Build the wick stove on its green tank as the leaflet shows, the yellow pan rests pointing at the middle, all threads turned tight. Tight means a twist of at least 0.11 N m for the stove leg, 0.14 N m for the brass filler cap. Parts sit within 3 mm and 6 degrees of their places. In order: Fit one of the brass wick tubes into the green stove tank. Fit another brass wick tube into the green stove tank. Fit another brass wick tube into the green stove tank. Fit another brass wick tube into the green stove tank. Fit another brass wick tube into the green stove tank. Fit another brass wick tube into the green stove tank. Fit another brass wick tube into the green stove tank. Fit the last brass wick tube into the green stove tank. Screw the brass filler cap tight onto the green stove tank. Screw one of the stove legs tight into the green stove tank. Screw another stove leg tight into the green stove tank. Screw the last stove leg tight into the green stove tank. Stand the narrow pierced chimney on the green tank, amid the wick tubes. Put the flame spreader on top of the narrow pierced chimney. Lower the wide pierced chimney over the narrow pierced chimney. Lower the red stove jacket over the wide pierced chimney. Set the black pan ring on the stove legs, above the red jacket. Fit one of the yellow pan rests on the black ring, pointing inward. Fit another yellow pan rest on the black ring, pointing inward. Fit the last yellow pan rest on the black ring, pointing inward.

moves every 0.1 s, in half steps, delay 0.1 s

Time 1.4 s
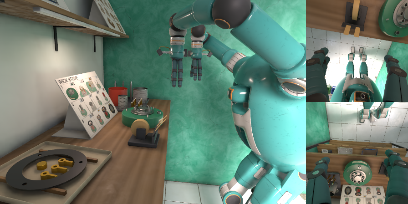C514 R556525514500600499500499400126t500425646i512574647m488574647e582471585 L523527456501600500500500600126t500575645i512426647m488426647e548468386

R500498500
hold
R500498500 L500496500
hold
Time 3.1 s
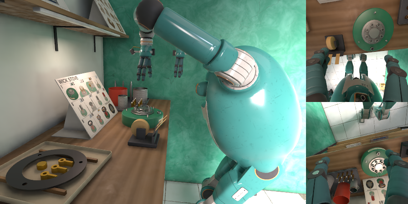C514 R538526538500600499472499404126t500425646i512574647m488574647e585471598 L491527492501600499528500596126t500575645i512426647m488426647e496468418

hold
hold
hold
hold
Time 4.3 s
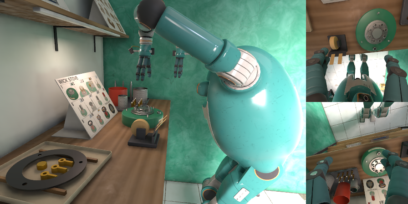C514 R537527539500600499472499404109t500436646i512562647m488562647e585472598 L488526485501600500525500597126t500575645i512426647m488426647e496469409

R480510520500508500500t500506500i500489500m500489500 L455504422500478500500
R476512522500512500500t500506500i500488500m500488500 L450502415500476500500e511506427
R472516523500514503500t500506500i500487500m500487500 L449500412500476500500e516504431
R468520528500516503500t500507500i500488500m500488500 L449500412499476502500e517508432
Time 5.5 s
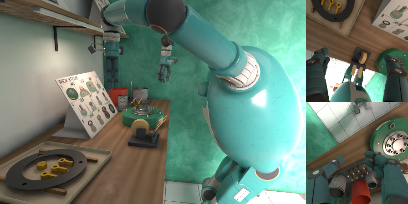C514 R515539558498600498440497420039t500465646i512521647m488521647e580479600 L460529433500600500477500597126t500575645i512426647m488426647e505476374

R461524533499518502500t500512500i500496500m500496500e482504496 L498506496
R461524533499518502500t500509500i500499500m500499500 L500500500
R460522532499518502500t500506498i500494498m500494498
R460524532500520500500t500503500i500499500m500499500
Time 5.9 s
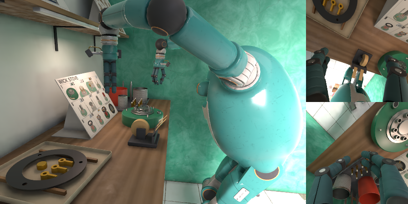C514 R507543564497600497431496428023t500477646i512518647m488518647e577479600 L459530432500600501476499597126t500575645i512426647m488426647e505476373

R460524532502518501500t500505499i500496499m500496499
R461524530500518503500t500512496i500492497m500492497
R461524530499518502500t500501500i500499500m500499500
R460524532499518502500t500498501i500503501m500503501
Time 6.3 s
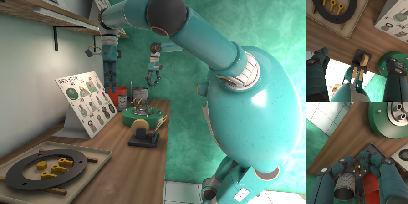C514 R498549571496600497421495438012t500484644i512513645m488513645e571482599 L459531432500600500476500597126t500575645i512426647m488426647e505476374

R458524531499518502500e472510491
R461524530499520502500e473506489
R459522529499520502500
R461522530499518502500
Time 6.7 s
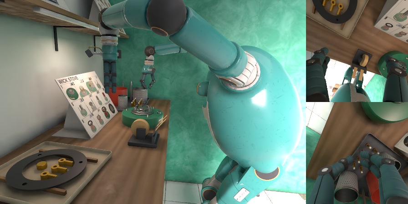C514 R489554578495600496413494451016t500482645i512516646m488516646e565485597 L459531432500600500476500597126t500575645i512426647m488426647e505476374

R460524532499518502500
R458526531499518502500
R459526529499518502500
R462528529502518501500
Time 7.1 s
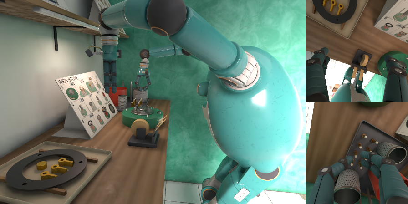C514 R479561586494600495407493465016t500482645i512516646m488516646e556490593 L459530432500600500476500597126t500575645i512426647m488426647e505476374

R463528527500518500500
R465528526499518502500
R470528522499516502500
R476526517500512500500
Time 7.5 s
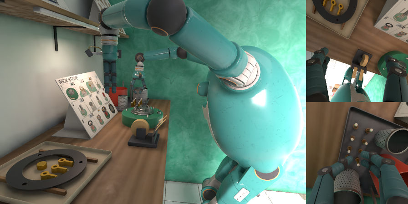C514 R471567592493600495403492478016t500482645i512516646m488516646e548497589 L459530432500600500476500597126t500575645i512426647m488426647e505476374

R482524514502508501500
R488522509
R494520505
R498512503
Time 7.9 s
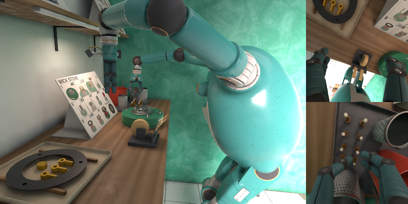C514 R468572594493600496402492483016t500482645i512516646m488516646e545501587 L459530432500600500476500597126t500575645i512426647m488426647e505476374

hold
R500500500
hold
R500502500
R497518500499500502500
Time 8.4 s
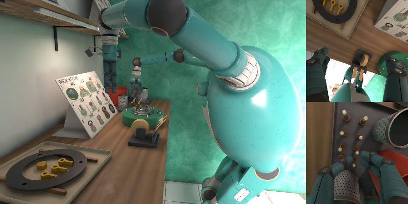C514 R467573594493600496402492483016t500482645i512516646m488516646e545501587 L459530432500600500476500597126t500575645i512426647m488426647e505476374

R497536500e494514495
R499542502497500500500e494518495
R498536499
R502526501500500500500
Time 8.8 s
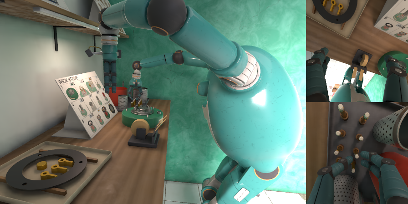C514 R467581595492600494402491483016t500482645i512516646m488516646e544504586 L459531432500600500476500597126t500575645i512426647m488426647e505476374

hold
hold
Rt500503500i500497500m500497500
Rt500504500i500496500m500496500
hold
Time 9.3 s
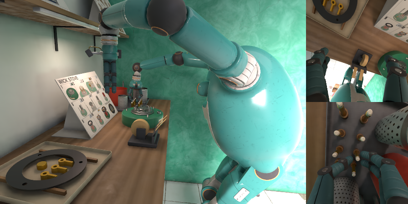C514 R467582595492600495402491483014t500483645i512515646m488515646e544505586 L459530432500600500476500597126t500575645i512426647m488426647e505476374

Rt500504500i500496500m500496500
Rt500504500i500496500m500496500
Ri500496500m500496500
Rt500504500i500496500m500496500
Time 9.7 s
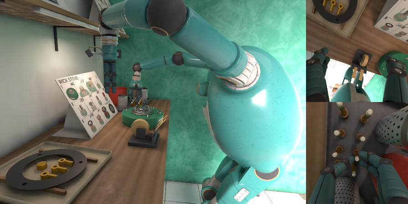C514 R467582595492600495402491483006t500488645i512511646m488511646e544505586 L459530432500600500476500597126t500575645i512426647m488426647e505476374

Rt500499500i500501500m500496500
Rm500496500
Rt500502499i500497499m500500499
R500498500t500505498i500495498m500499499
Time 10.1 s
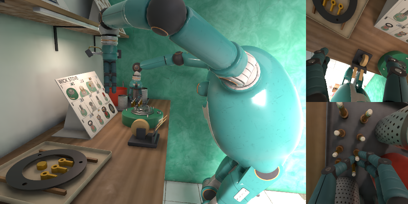C514 R467582595492600495402491483004t500488645i512511647m488506646e544505586 L459530432500600500476500597126t500575645i512426647m488426647e505476374

R500488500
R498472499t500504499i500496499
R500456497500498500500
R503444490500494500500
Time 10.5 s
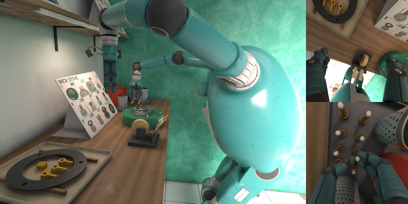C514 R467578594492600495402491483001t500490645i512510647m488506645e545502587 L459530432500600500476500597126t500575645i512426647m488426647e505476374

R507436465500482500500i500495498
R512434436501472498500e515450504
R516450414501466498500e514454501
R520470399501464498500e513466500
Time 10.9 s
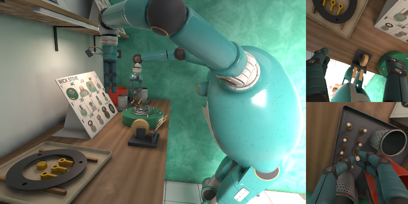C514 R469565584493600494406491468001t500490645i512510647m488506645e548493588 L459530432500600500476500597126t500575645i512426647m488426647e505476374

R521480395501464498500e504474495
R522488393500464497500e495484491
R522488393498464499500e491486488 L500500500
R522488393498464499500e486482482
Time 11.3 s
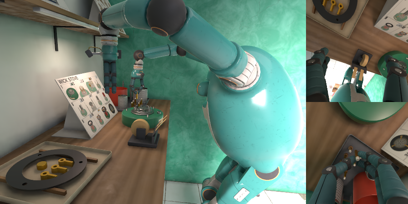C514 R474561564495600494416492446001t500490645i512510647m488506645e548489587 L459531432500600500476500597126t500575645i512426647m488426647e505476374

R524488392498464499500
R524486394498466499500
R524482394498464499500
R522482393498464499500e473484463
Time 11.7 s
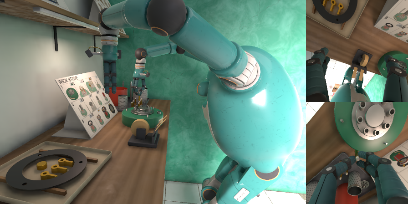C514 R480557537497600492437493423001t500490645i512510647m488506645e543485581 L459531432500600500476500597126t500575645i512426647m488426647e505476374

R521486395500464500500e469486458
R522488398500466500500e469488455
R518498412498472499500e471496459
R514506430497480500500
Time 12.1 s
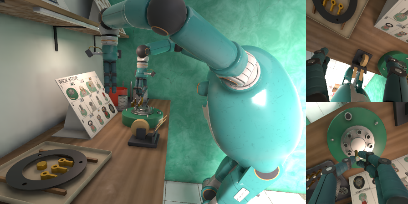C514 R485555517499600492457493410001t500490645i512510647m488506645e538483573 L459531432500600500476500597126t500575645i512426647m488426647e505476374

R509520459498490499500
R504524482
R499518494
R500506500499500502500
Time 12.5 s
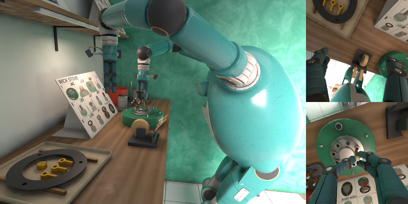C514 R487559506501600491466492406001t500490645i512510647m488506645e534485568 L459531432500600500476500597126t500575645i512426647m488426647e505476374

R500500500
hold
hold
R501504498498500499500
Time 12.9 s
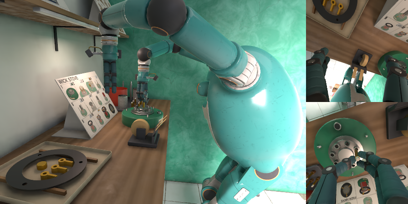C514 R487559506500600491466492406001t500490645i512510647m488506645e534485568 L459531432500600500476500597126t500575645i512426647m488426647e505476374

R504508498
R502508497498500499500
R501506498
R500508500
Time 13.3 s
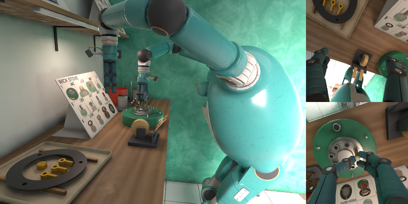C514 R487560505501599490466491407001t500490645i512510647m488506645e534486569 L459531432500600500476500597126t500575645i512426647m488426647e505476374

R500510500
R500512500
R500514500
R500514500
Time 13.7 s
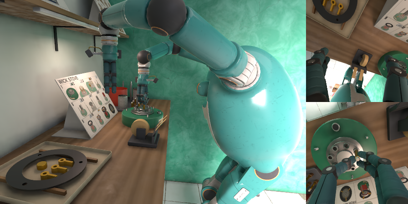C514 R487563506501599490466491407001t500490645i512510647m488506645e533487569 L459531432500600500476500597126t500575645i512426647m488426647e505476374

R500514500
hold
hold
R500500500
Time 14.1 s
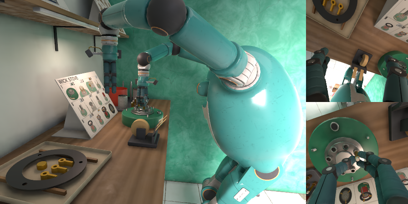C514 R487565505501599490466491407001t500490645i512510647m488506645e533488569 L459531432500600500476500597126t500575645i512426647m488426647e505476374

hold
Rt500502499i500496499
Rt500501500i500499500
Rt500499500i500501500m500501500
Rt500498500i500502500m500503500
Rt500496500i500503500m500504500
Rt500495500i500504500m500505500
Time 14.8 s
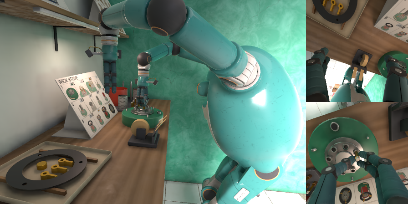C514 R487565505501599490466491407005t500488645i512512647m488508645e533488569 L459531432500600500476500597126t500575645i512426647m488426647e505476374

Rm500506501
Rm500506501
R500498500
R500486500
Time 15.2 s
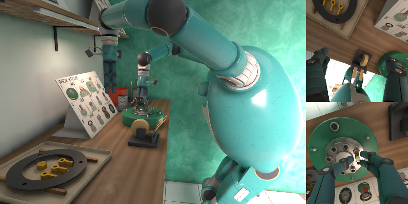C514 R487565506501599490466491407013t500484645i512515647m488514646e533488569 L459531432500600500476500597126t500575645i512426647m488426647e505476374

R499472502
R500460513500502500500e514474508
R499458530500506500500t500499500i500501499m500502500
R498478562500516500500
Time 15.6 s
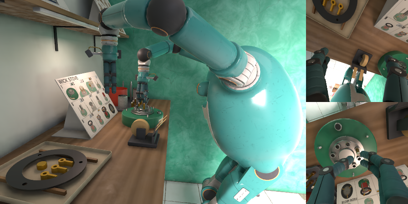C514 R487558508501599490465491407014t500484645i512515647m488515646e534485569 L459531432500600500476500597126t500575645i512426647m488426647e505476374

R497502592500526500500i500501500
R497518604501530498500t500499500e542506553
R496522606503530500500e543506549
R496522603503532500500e540510544
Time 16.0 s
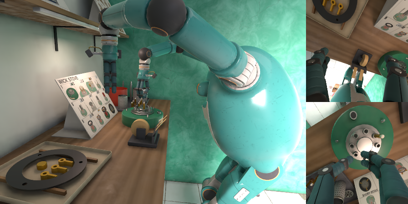C514 R486559530499600491445491417017t500483645i512517647m488517646e545485582 L459530432500600500476500597126t500575645i512426647m488426647e505476373

R496522606503532500500e539508538
R493520606501532498500
R492516605500532500500
R492518605502532501500
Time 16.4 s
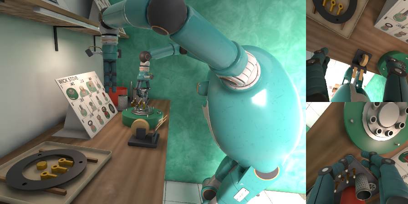C514 R484564554497600492426492433017t500482645i512517647m488517646e553488590 L459531432500600500476500597126t500575645i512426647m488426647e505476374

R488512607502530501500
R486512606502530501500e515510514
R486514603502532501500e508510509
R484514599502530501500e501516506
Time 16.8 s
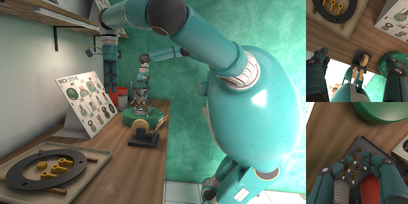C514 R481566575495600493414492450017t500482645i512517647m488517646e556490593 L459531432500600500476500597126t500575645i512426647m488426647e505476374

R485520587500526500500e496520502
R490530565500518500500
R492532539502510501500
R496520518
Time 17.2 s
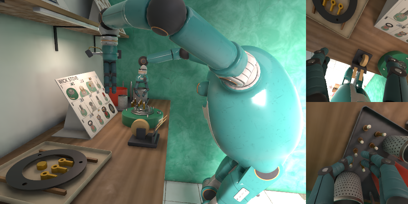C514 R478573593494600494406492466017t500482645i512517647m488517646e555496594 L459531432500600500476500597126t500575645i512426647m488426647e505476374

hold
hold
hold
hold
R499518502
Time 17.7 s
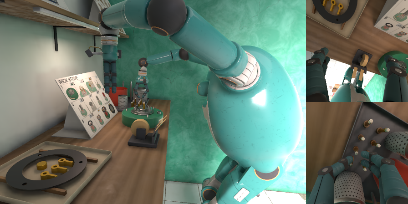C514 R478573593494600495406492466017t500482645i512517647m488517646e555496594 L459530432500600500476500597126t500575645i512426647m488426647e505476373

R500534503499500502500
R502542501
R500536500
R500522500
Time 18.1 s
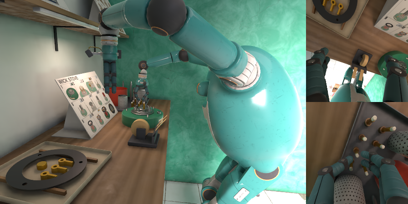C514 R478580593493600494406491466017t500482645i512517647m488517646e554501594 L459531432500600500476500597126t500575645i512426647m488426647e505476374

R500508500
hold
Rt500504500i500495500m500496500
hold
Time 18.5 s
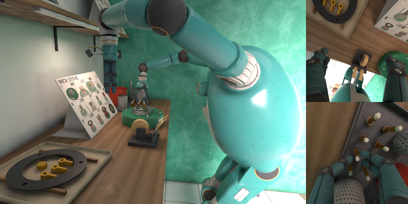C514 R478582593493600494406491466016t500483645i512516647m488516646e554501594 L459530432500600500476500597126t500575645i512426647m488426647e505476374

Rt500505500i500494500m500496500
Rt500505500i500494500m500495500
Rt500505500i500494500
Rt500505500i500494499m500495500
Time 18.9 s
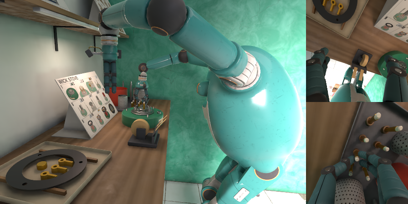C514 R478582593493600494406491466006t500488645i512510647m488511646e554501594 L459531432500600500476500597126t500575645i512426647m488426647e505476374

Rt500499500i500499499m500495500
Rm500495500
Rt500503499i500496499m500500499
Rt500508498i500494499m500499499
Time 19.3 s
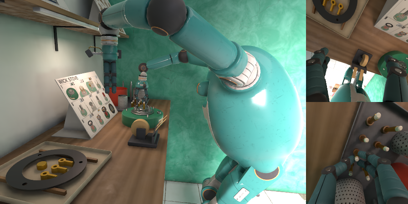C514 R478582593493600494406491466003t500488646i512510647m488506646e554501594 L459531432500600500476500597126t500575645i512426647m488426647e505476374

R500498500i500494498
R500486500t500506498
R500474500t500504498i500493497
R500460497
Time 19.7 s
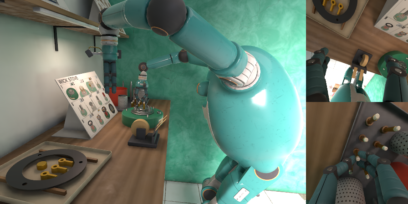C514 R478580594493600494406491466000t500491646i512510648m488506646e555501594 L459531432500600500476500597126t500575645i512426647m488426647e505476374

R499448492500496500500e507468498
R498436470500486500500
R500434444500476500500
R499454420501472498500
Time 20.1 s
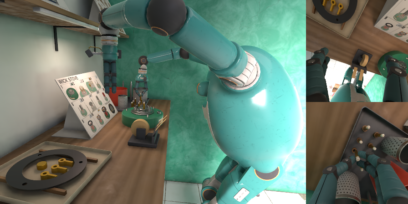C514 R478568589493600494409491459000t500490645i512510648m488506646e556494594 L459531432500600500476500597126t500575645i512426647m488426647e505476374

R498476402501470498500
R495490392498470499500e478486480
R494494394498470499500e470486474
R497494394500470500500e468490473
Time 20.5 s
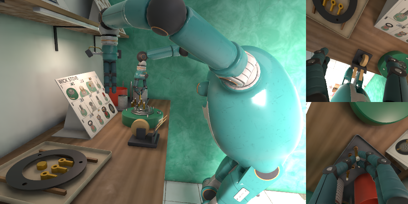C514 R478563567495600492421491440000t500490645i512510648m488506646e553490591 L459530432500600500476500597126t500575645i512426647m488426647e505476374

R497488394500470500500e468490470
R498482395498470499500e466488466
R498480395498470499500e462488460
R500480396500470500500
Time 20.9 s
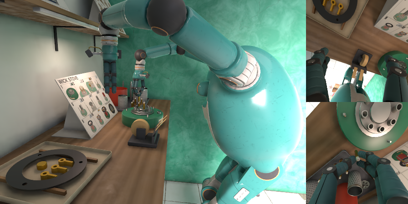C514 R478559541498600492439492421000t500490645i512510648m488506646e544487582 L459531432500600500476500597126t500575645i512426647m488426647e505476374

R501478394499468502500
R502482397497470500500
R502486400498472499500e464494449
R504494414500478500500e470490451
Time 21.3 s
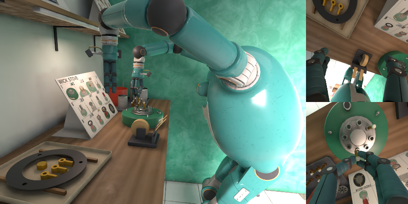C514 R478556520499600491456491411000t500490645i512510648m488506646e538486575 L459530432500600500476500597126t500575645i512426647m488426647e505476374

R502506433499484502500
R501518460497490500500
R501526483
R501516496
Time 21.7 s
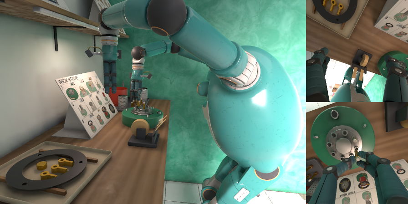C514 R479558507500599490466491406000t500490645i512510648m488506646e532487566 L459531432500600500476500597126t500575645i512426647m488426647e505476374

R501506498
R500500500
hold
hold
R499504502498500499500
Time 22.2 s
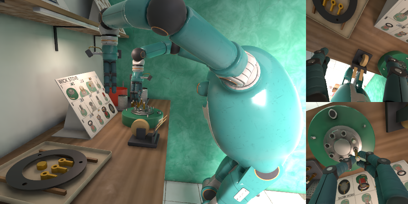C514 R479559507500599490466490406000t500490645i512510648m488506646e532487566 L459531432500600500476500597126t500575645i512426647m488426647e505476374

R500506500496500499500
R500510500
R502512501
R502516501
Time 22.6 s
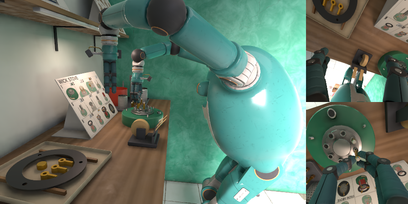C514 R479561507500599488466489407000t500490645i512510648m488506646e532489567 L459531432500600500476500597126t500575645i512426647m488426647e505476374

R500516500
R500516500
R500512500
R500508500
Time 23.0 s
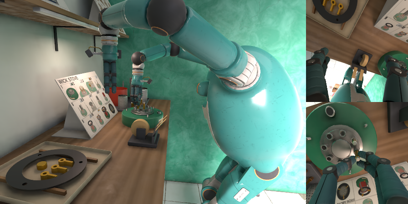C514 R479564507500599488466489407000t500490645i512510648m488506646e531490567 L459531432500600500476500597126t500575645i512426647m488426647e505476374

hold
R500500500
hold
Rt500502499i500494498
Rt500501500i500498499
Rt500499500i500501500m500501500
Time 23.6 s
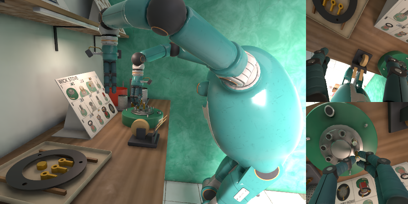C514 R479565507500599488466489407001t500490646i512510648m488506646e531491567 L459531432500600500476500597126t500575645i512426647m488426647e505476374

Rt500498500i500502500m500503500
Rt500497500i500503500m500504500
Rt500496500i500504500m500505500
Rt500495500i500505500m500506501
